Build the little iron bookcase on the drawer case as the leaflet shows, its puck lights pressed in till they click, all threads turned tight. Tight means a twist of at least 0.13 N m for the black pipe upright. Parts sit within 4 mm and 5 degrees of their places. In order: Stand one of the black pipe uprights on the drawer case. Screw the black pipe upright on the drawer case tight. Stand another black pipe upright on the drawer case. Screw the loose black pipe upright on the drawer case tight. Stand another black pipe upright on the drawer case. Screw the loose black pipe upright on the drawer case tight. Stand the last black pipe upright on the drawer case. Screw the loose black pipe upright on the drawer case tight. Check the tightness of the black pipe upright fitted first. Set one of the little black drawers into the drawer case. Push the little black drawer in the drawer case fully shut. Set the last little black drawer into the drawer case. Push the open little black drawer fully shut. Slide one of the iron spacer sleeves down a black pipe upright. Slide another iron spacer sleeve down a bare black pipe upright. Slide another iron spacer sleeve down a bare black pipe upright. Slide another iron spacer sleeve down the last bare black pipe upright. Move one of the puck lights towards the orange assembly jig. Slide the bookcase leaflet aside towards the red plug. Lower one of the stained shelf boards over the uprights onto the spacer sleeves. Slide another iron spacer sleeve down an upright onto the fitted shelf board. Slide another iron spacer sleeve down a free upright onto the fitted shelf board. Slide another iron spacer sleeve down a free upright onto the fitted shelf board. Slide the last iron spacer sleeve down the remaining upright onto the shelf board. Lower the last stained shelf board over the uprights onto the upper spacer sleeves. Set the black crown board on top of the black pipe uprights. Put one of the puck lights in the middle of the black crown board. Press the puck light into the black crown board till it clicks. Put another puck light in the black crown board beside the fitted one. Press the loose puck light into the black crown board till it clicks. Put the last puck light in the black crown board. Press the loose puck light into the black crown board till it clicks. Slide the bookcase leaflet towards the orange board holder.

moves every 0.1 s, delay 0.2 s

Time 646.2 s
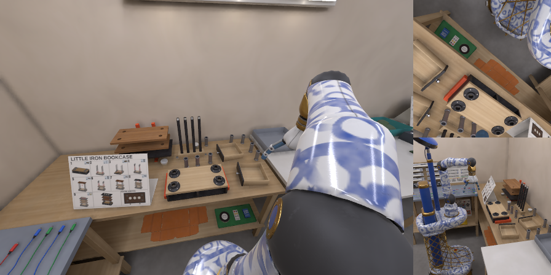C535 R569582330500600500406500465142t500418647i571541647m429541647e528535262 E479534

hold
R500497500
R500491500e500492500
R500484500e500483500
R500478500e500479500
R500475500e500479501
R500476500e500479501
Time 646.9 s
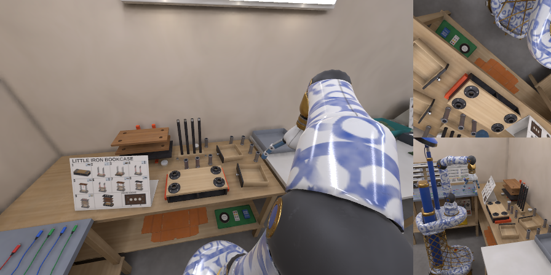C535 R569582330500600500406500465142t500418647i571541647m429541647e528537262 E479534

R500478500e500479500
R500479500e500479500
R500480500e500480500
R500481500e500480500
R500483500e500480499
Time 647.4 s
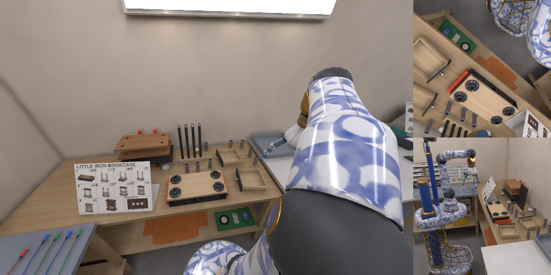C535 R569580330500600500406500465142t500418647i571541647m429541647e528536262 E479534

R500488500e500482499
Re500490499
hold
hold
hold
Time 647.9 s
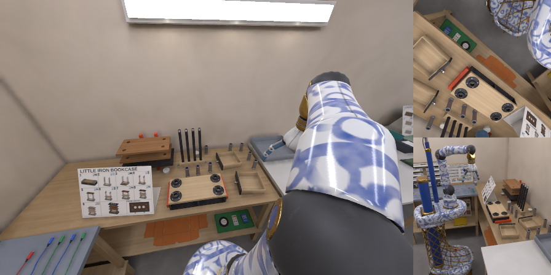C535 R569583330500600500406500465142t500418647i571541647m429541647e528535262 E479534

hold
B501500499
B506502496
B515506491
B524510485
B532512479
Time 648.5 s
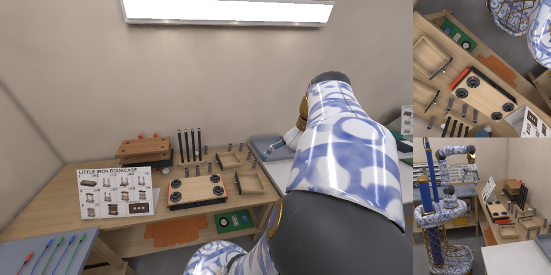C534 R569582330500600501406500465142t500418647i571541647m429541647e528535261 E480534

B537514475
B541516473
B545517471
B545516471
B542516473
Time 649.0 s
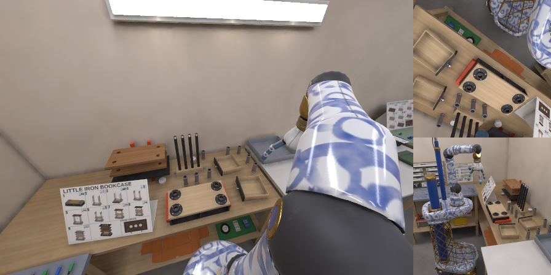C534 R569582330500600501406500465142t500418647i571541647m429541647e530535260 E479534

B538515475
B533512479
B526510484
B516506490
R501499498
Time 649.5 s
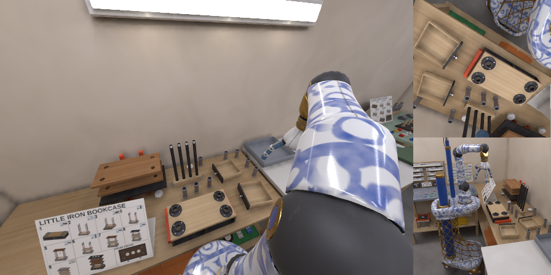C535 R569582329500600500406500465142t500418647i571541647m429541647e529535260 E479534

hold
hold
hold
hold
hold
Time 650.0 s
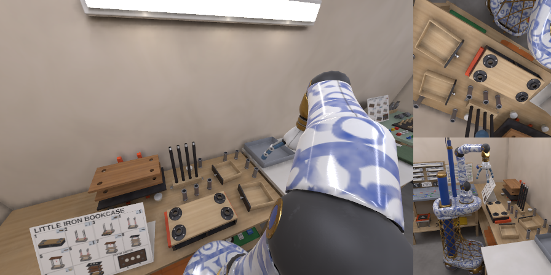C535 R569582330500600500406500465142t500418647i571541647m429541647e528535262 E479534

E502502
E517513
E540531
E558545
E556543
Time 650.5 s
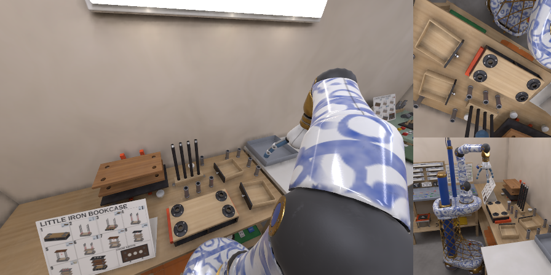C536 R573582327500600500405500469142t500418647i571541647m429541647e529535261 E482536

hold
hold
hold
hold
hold
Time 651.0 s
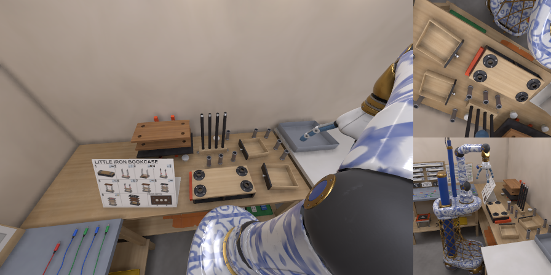C546 R593578311500600500401500490142t500418647i571541647m429541647e535531256 E494546

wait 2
R500500500500523500500t500504500i496498500m504498500
R500500500500545500500t500510500i492495500m508495500
R500500500500553500500t500512500i490494500m510494500
R500500500500554500500t500510500i491495500m509495500
R500500500500554500500t500507500i491495500m509495500
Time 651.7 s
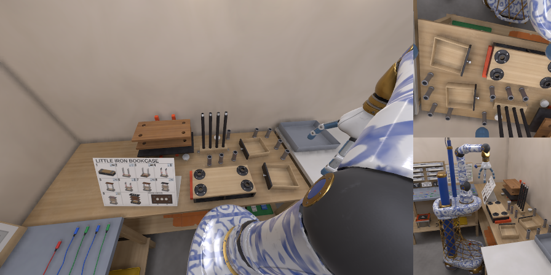C546 R593578311500600500406500533133t500425647i565537647m436537647e535531256 E494546

R500500500500553500500t500505500i491495500m509495500
R501500500500553500500t500505500i491495500m509495500
R500500500500554500500t500506500i491495500m509495500
R500499500500554501500t500507500i491495500m509494500
R500499500500554501500t500508500i491494500m509494500
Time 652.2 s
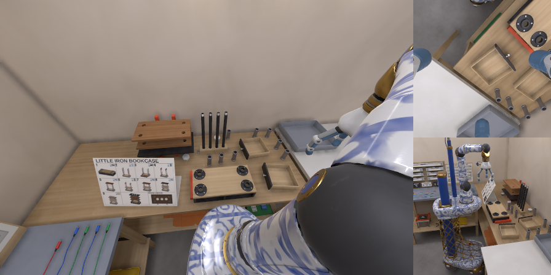C546 R593578311501600500479500598104t500437647i551529647m449529647e534531257 E494546

R500500500500553500500t500508500i490494500m510494500
R500500500500554500500t500508500i490494500m510494500
R500500500500554500500t500508500i489494500m511494500
R501500500500550500500t500508500i489494500m511494500
R500500500500531500500t500511500i495497500m505497500
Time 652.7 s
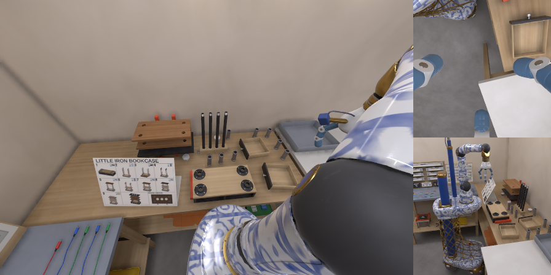C546 R593578311500600500572500569074t500449647i537521647m463521647e533531258 E494546

R500500500500511500500t500512499i495497499m505497499
Rt500513500i496498500m504498500
Rt500503499i493496498m507496498
Rt500513496i480488492m520489492
Rt500504500i500500501m500501500
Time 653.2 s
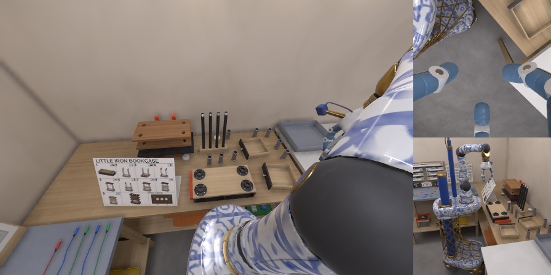C546 R593578311500600500593500537048t500466647i527516647m473515647e533531259 E494546

R500500505501500500500t500511498i491495497m508495497
R502500516501501500500t500498502i510506504m490505504
R504501531502503500500t500497501m493504502
R504503549503504500500i508505502
R500506565504505501500
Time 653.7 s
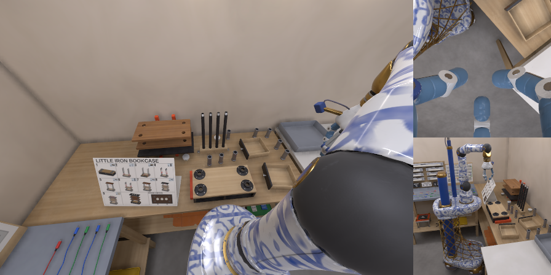C546 R594578316500600501593500536033t500473646i520512645m480511645e535531261 E494546

R493510580505506501500
R482515593505507501500e519510552
R467521601505508501500e510515561
R448527607506508501500e498521565
R430533605506507501500e486527566
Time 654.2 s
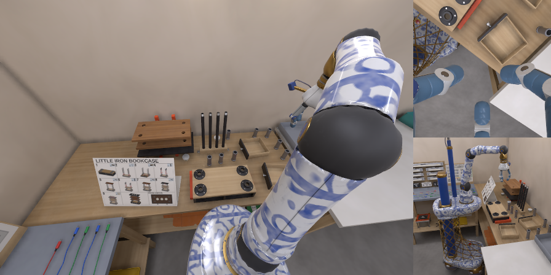C546 R589584357498600507597500525043t500470646i526515646m474515646e547533282 E494546

R413538598506506501500e474533563
R400541586506506501500e464536555
R392543570506505502500e456537546
R392541553506503502500e453535534
R398538536505502502500e455533524
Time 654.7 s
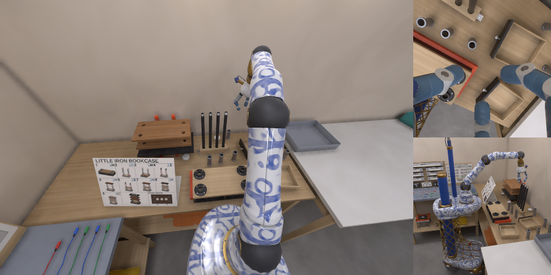C546 R546603409498599514599500512044t500470646i526515646m474515646e538550317 E494546

R411533522505501502500e459527515
R432525512504500502500e469520507
R455516506503500502500e480513504
R478507503e490505501
R493502501
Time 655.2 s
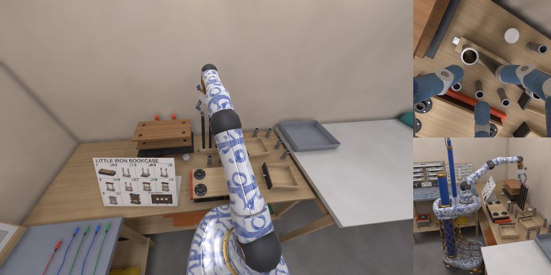C546 R500620424496598520599502510044t500470646i526515646m474515646e516568331 E494546

hold
hold
R499508504
R498517507500500501500
R498520508
